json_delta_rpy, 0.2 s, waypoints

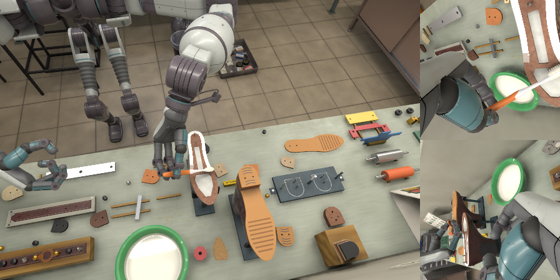R 841 0 299, -25 97 -1, 78 19 -59, 16, tips 24 33 133, 26 84 136, 9 54 93. L 950 276 283, 92 -12 -37, 36 60 71, 4, tips 21 -46 154, 30 -69 154, 6 -71 155. Base. Camera 1229 277 909, -48 16 -86, 27 96 3

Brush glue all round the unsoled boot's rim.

{"right": {"position": {"x": 0.1, "y": 0.1, "z": -0.1}, "grip": 0.14, "thumb": {"thumb_x": 0.2, "thumb_y": -0.5, "thumb_z": 0.0}, "index": {"index_x": 0.1, "index_y": 0.0, "index_z": 0.0}, "middle": {"middle_x": 0.0, "middle_y": 0.0, "middle_z": 0.1}}, "left": {"position": {"x": 13.2, "y": 0.7, "z": 0.6}, "rotation": {"roll": -0.1, "pitch": -0.3, "yaw": -0.1}, "grip": 0.00, "thumb": {"thumb_x": 1.6, "thumb_y": -23.1, "thumb_z": -8.6}, "index": {"index_x": 0.4, "index_y": 13.6, "index_z": -5.5}, "middle": {"middle_x": 0.6, "middle_y": 9.6, "middle_z": -4.7}}, "base": {"forward": 0.0, "left": 0.2, "turn_left": 0.0}}
